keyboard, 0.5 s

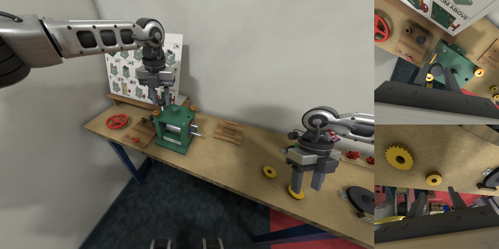R 355 394 138, 6 87 -50, 99 0 12, 55. L -97 264 398, 0 100 0, 99 0 -10, 37. Base. Camera 1291, 0 70 72, 100 0 0

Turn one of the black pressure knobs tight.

L> q63
